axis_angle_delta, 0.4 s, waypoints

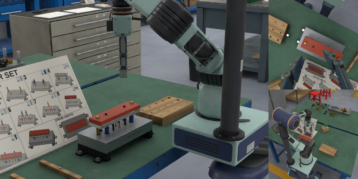R 318 134 1079, 0 0 -100, -65 76 0, 60. Base. Camera -624 1220 1484, 60 -73 -32, -77 -63 -1

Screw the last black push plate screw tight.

position: 0.0 0.0 0.5; rotation: -0.19 0.98 0.07 0.1
base: 0.0 0.0 0.0
